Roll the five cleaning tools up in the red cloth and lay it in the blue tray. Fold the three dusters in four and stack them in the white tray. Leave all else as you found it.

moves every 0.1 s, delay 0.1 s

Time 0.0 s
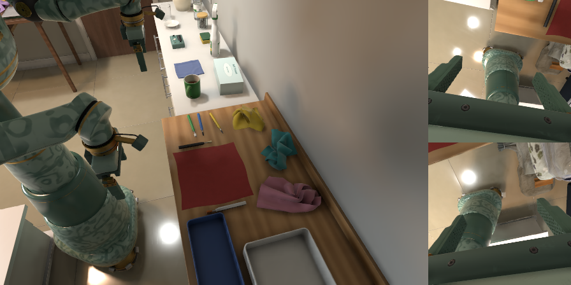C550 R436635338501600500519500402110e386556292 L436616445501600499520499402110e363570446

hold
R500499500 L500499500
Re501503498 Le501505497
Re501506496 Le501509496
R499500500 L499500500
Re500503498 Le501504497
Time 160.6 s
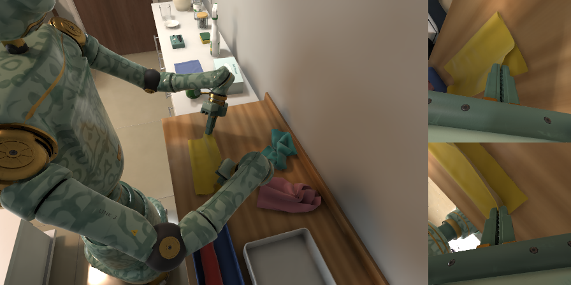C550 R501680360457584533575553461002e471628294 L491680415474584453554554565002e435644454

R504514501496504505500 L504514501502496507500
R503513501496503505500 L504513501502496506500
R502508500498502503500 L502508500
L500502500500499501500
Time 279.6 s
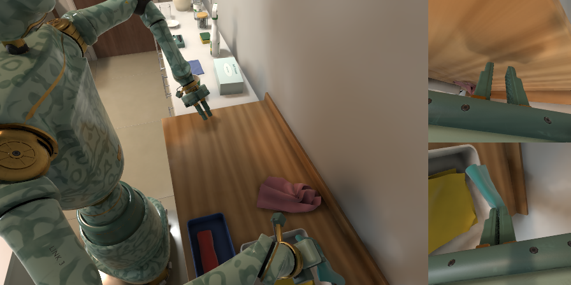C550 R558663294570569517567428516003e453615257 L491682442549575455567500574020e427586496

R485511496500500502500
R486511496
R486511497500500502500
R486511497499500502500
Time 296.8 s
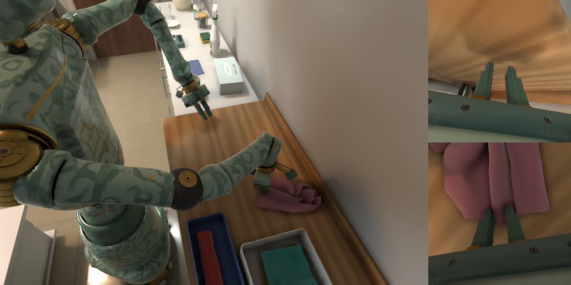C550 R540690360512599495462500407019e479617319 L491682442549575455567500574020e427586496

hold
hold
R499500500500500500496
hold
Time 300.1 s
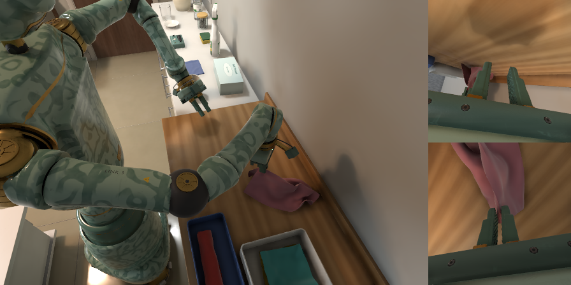C550 R535663363512599498454504411008e482604310 L489671438556565448568500573026e419587501

R489461508502505500500 L496476487493500494500e484503508
R488459508503505501500 L496475485493501493500e485506507
R487457509503506501500 L496474484493501493500e484509507
R486457509502506500500 L496473483493501493503e485510506
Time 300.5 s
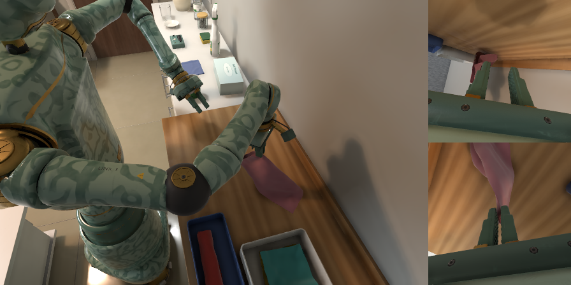C550 R530645367512599501447508415007e483596307 L487661432561554442569500573029e413588504

R486457510503506500500 L496473483493501492500e487509505
R486459510503506500500 L496474483493501492500e489510504
R486461509502505501500 L496475483493501493500e492507503
R486463509502505501500 L497477484494501494503e494507502
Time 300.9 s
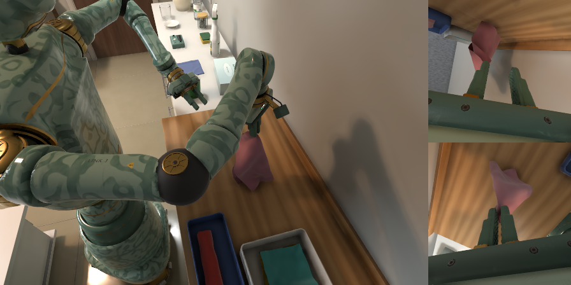C550 R524627371513599504440511421007e483584306 L485649425566540436570500572032e407591506

R488466509502505500500 L497479485494501495500e496508501
R489470508502504500500 L497481487495501495500
R490475507502503500500 L498484488496500495500
R492478505502503500500 L498486490496500496503
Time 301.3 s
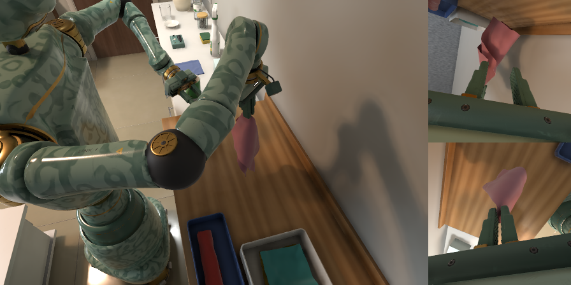C550 R519613375513599506435513425007e481574308 L484641419568530433571500571035e406594507

R493482504 L498488491496501497500
R494484504501502500500 L499490493497501497500
R495487504 L499492494498500498500
R495489503500501500500 L499493495499500498500
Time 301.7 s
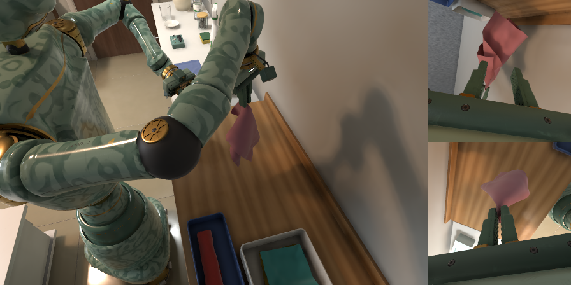C550 R516605377514599507432515428006e480569309 L484636415568524431571500570038e406595507

R497494501500501500500 L499496496
L499498498499500499503
hold
hold
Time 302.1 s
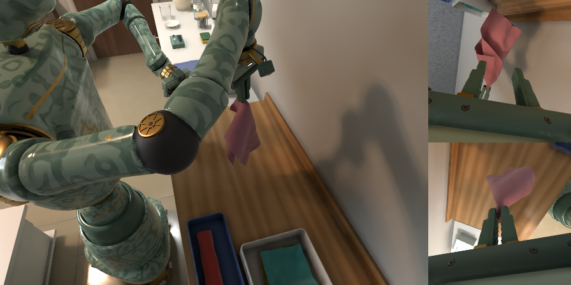C550 R515603377514599507431515429006e479567309 L484635414569521431571500570041e406596506

hold
hold
hold
hold
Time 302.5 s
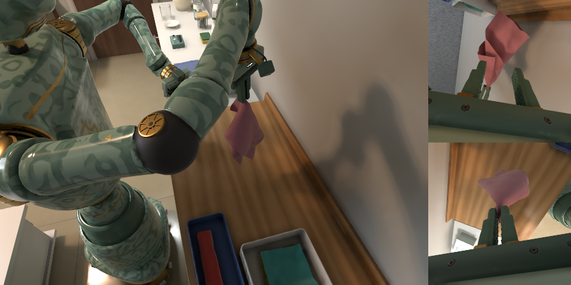C550 R515603377514599507432515429006e479567309 L484635414569521431571500570041e406596506

hold
hold
hold
hold
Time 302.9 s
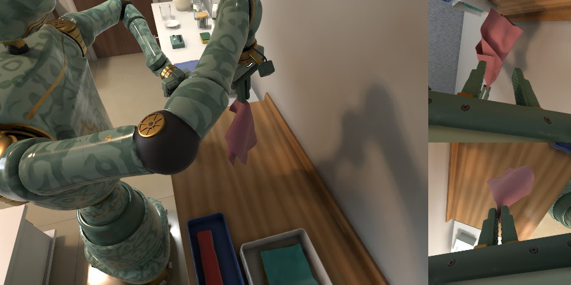C550 R515603377514599507432515429006e479567309 L484635414569521431571500570041e406596506

hold
hold
hold
hold
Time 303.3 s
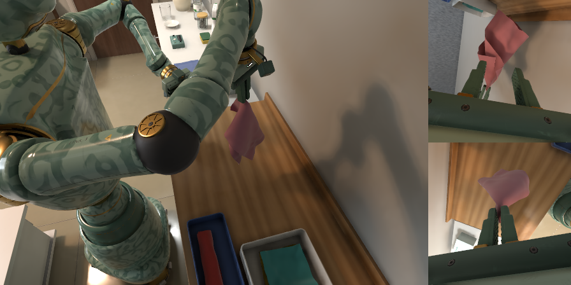C550 R515603377514599507432515429006e479567309 L484635414569521431571500570041e406596506

hold
hold
hold
hold
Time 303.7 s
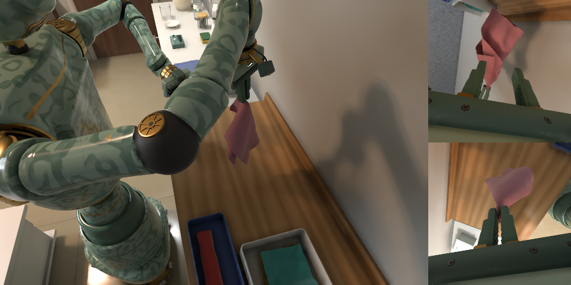C550 R515603377514599507432515429006e479567309 L484635414569521431571500570041e406596506

hold
hold
hold
hold
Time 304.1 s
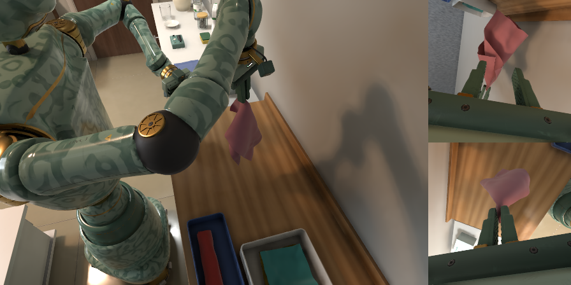C550 R515603377514599507432515429006e479567309 L484635414569521431571500570041e406596506

hold
hold
hold
hold
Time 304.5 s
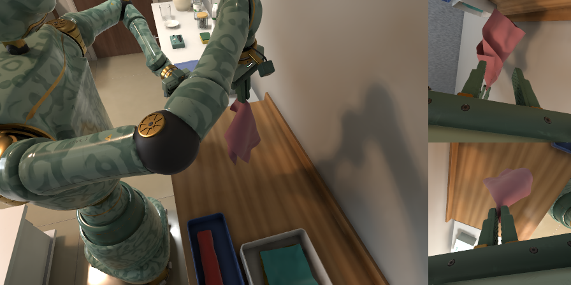C550 R515603377514599507432515429006e479567309 L484635414569521431571500570041e406596506

hold
hold
hold
hold
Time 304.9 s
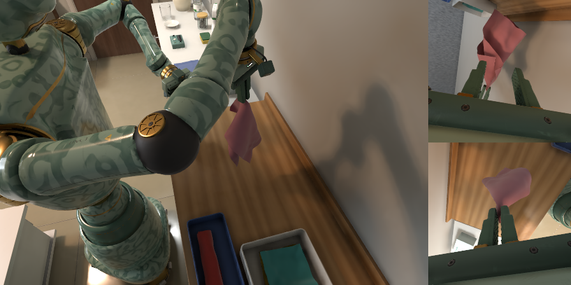C550 R515603377514599507432515429006e479567309 L484635414569521431571500570041e406596506

hold
hold
hold
hold
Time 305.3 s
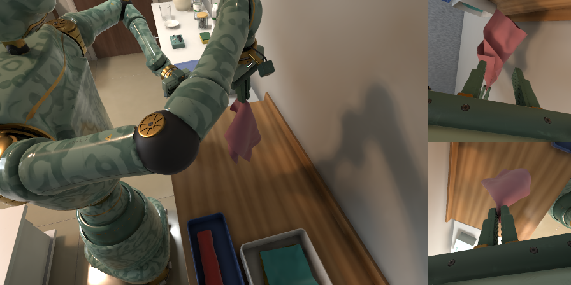C550 R515603377514599507432515429006e479567309 L484635414569521431571500570041e406596506

hold
hold
hold
hold
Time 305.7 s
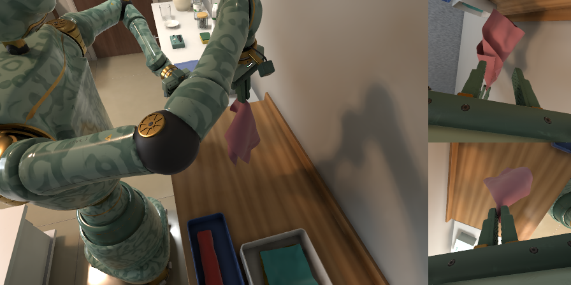C550 R515603377514599507432515429006e479567309 L484635414569521431571500570041e406596506

hold
hold
hold
hold
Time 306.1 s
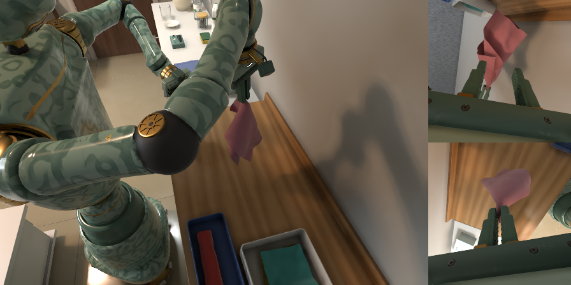C550 R515603377514599507432515429006e479567309 L484635414569521431571500570041e406596506

hold
hold
hold
hold
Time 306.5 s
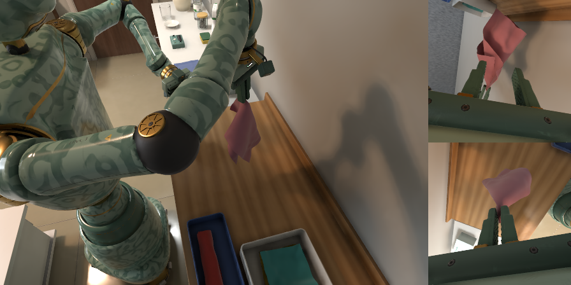C550 R515603377514599507432515429006e479567309 L484635414569521431571500570041e406596506

hold
hold
hold
hold
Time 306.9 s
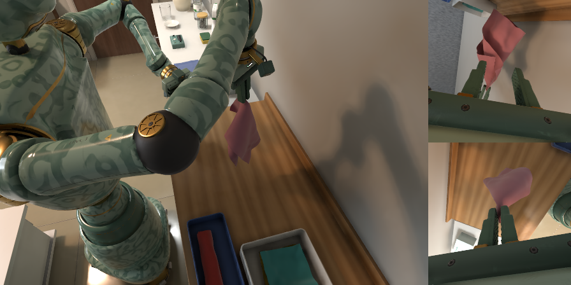C550 R515603377514599507432515429006e479567309 L484635414569521431571500570041e406596506

hold
hold
hold
hold
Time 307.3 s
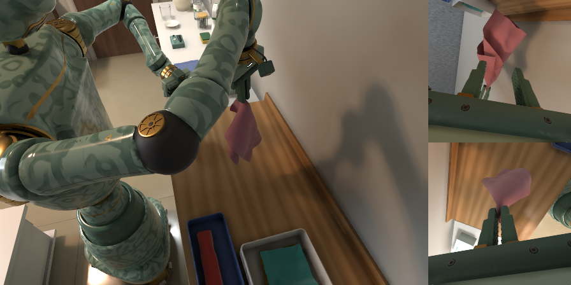C550 R515603377514599507432515429006e479567309 L484635414569521431571500570041e406596506

hold
hold
hold
hold
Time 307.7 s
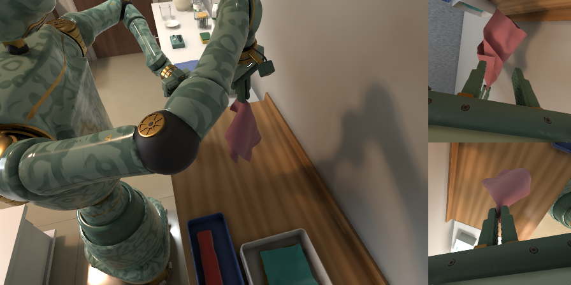C550 R515603377514599507432515429006e479567309 L484635414569521431571500570041e406596506

hold
hold
hold
hold
hold
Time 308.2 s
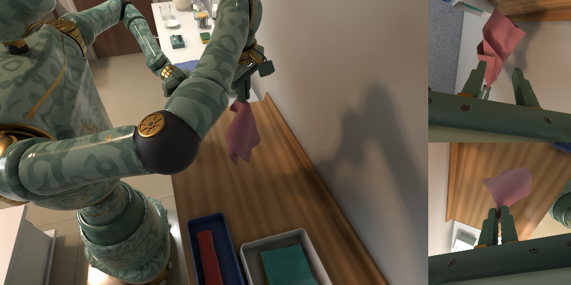C550 R515603377514599507432515429006e479567309 L484635414569521431571500570041e406596506

hold
hold
L503498497500501500500
L508496494499502499500
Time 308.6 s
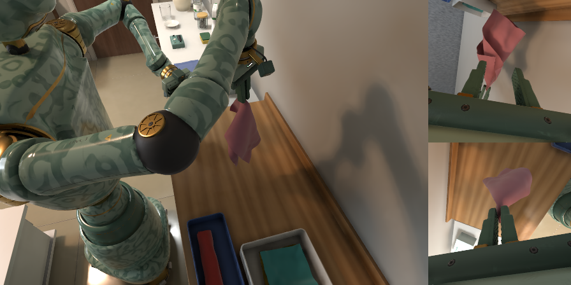C550 R515603377514599507432515429006e479567309 L484635414569521430571500570041e406596506

L512494490498503498500
L515493488497504498500
L518492486497505497500
L519491484496506497500
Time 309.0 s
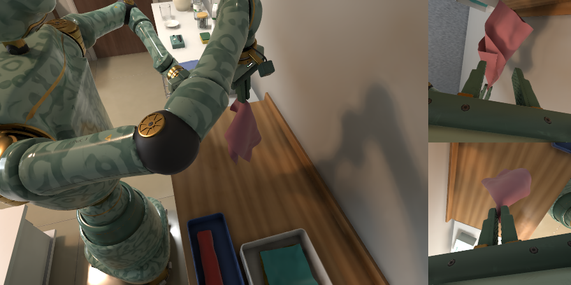C550 R515603377514599507432515429006e479567309 L490632409565517426575500566041e411599504

L520490483496506497500
L521490483496505496500
L519492485496504497500
L516493489497503498500e505537481
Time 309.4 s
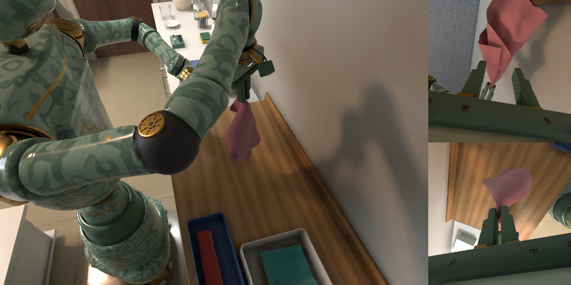C550 R515603377514599507432515429006e479567309 L499628402559510420581500559041e416613499

R499499500 L512493491498503497500e505527483
L508495493498502498500
L504497495
hold
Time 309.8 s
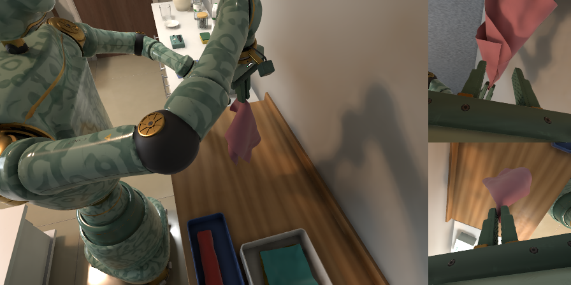C550 R515603377514599507432515429006e479566309 L504626398556506417583500556041e419625492

L500499500
hold
hold
L502499496499499500497
L504499492499497499500
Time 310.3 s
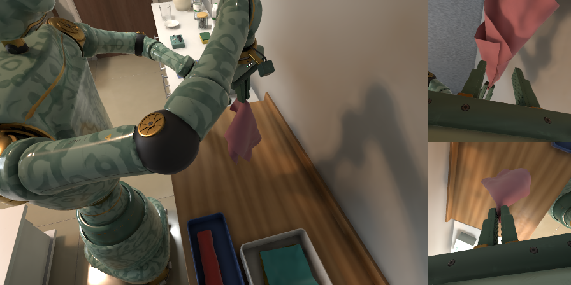C550 R515603377514599507432515429006e479566309 L505625397556505418583500556041e420625491

L506498490499495499500
L507497489499494499500e525458503
L508497489499494499500e526458498
L509499490499493499500
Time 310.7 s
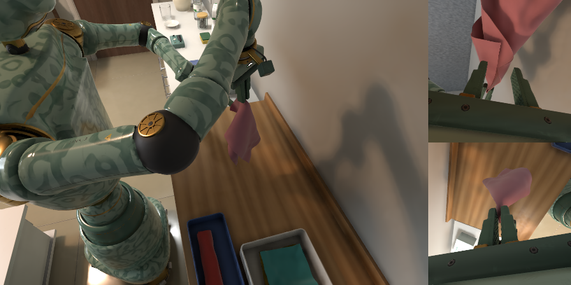C550 R515603377514599507431515429006e479566309 L508624392563502422578500563038e429611491

L509498489499493498500
L508498489499493499497
L507498491500494499500
L505499492500496499500
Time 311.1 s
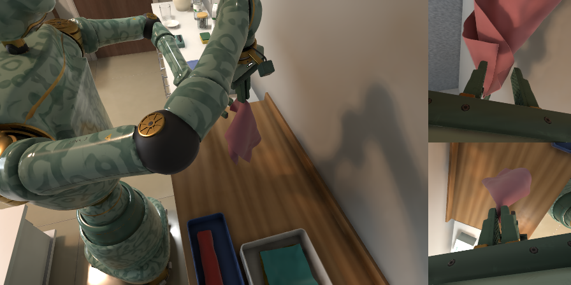C550 R515603377514599507432515429006e479566309 L511624388570500428572500570035e435606487

hold
L500499499500499500500
hold
L499499499500500500492
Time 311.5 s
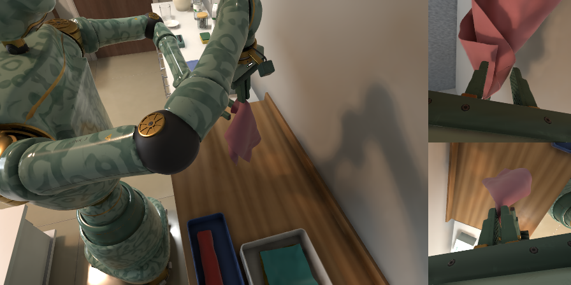C550 R515603377514599507432515429006e479566309 L512624387572499430570500572035e438605485

hold
L499499500500500500491
hold
L500500500
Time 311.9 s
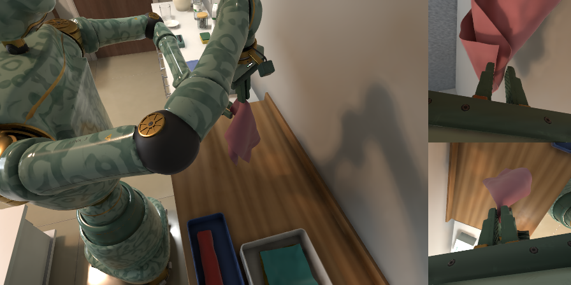C550 R515603377514599507432515429006e479566309 L512624387572500430570500572018e438604485

hold
hold
L499499500500500500491
hold
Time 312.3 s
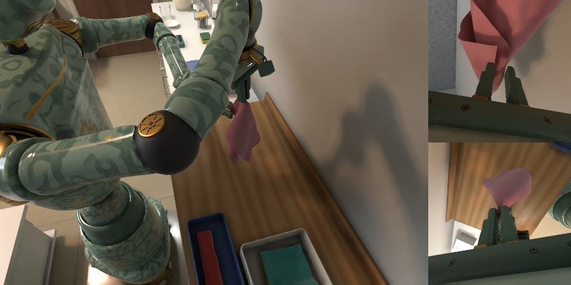C550 R515603377514599507432515429006e479566309 L512624387572500430570500572008e438604485

hold
hold
L500500500500500500495
hold
hold
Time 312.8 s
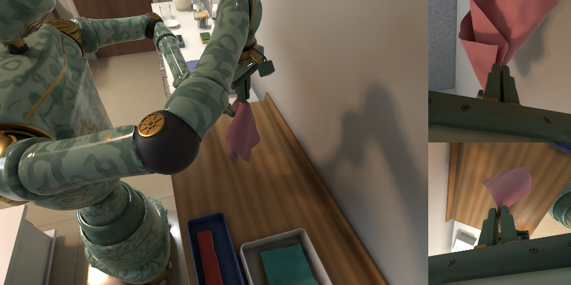C550 R515603377514599507432515429006e479566309 L512624387572500430570500572002e438604485

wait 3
L499499500
hold
hold
L495494504501500501500
R500500500 L490487508502501502500
R499500500 L488484509503501502500
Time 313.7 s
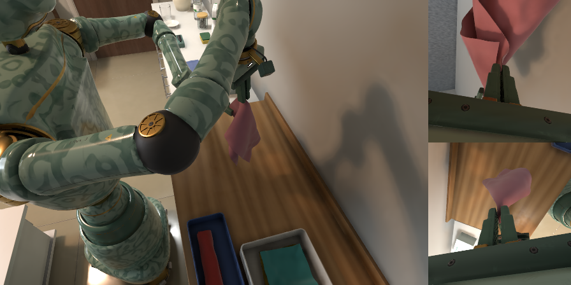C550 R516603377514599507432515429006e479566309 L511622388572501430570500572002e437603486

R499501500 L488484508503502501500
R499502500 L488483506503502502500
R499502500 L488481506504501502500
R498502500 L488479505504502502500
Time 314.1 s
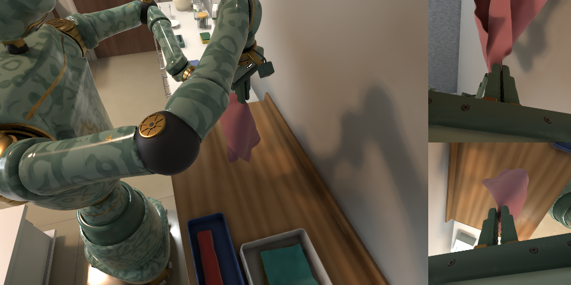C550 R515604377514599507432515429006e480567309 L506615391570506429571499570002e434593491

R498502500 L489479504504502503500
R499502500 L491482503504502503500
R499501499500500500503 L493485502504502502500e494469499
L497489501504501502500e496471496
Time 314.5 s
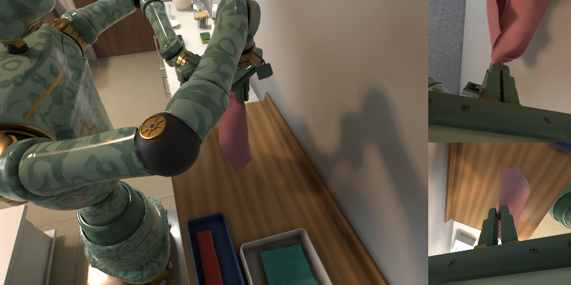C550 R515605377514599507431515429006e480567309 L501607393568513428573497568002e430579493

R500499499500500500513 L498492500503501502500e498479495
R501498499 L499494500503501502500e498482495
R501496499500500500524 L500494500503502501500e498482495
R500498498 L499496500503502501500e498485496
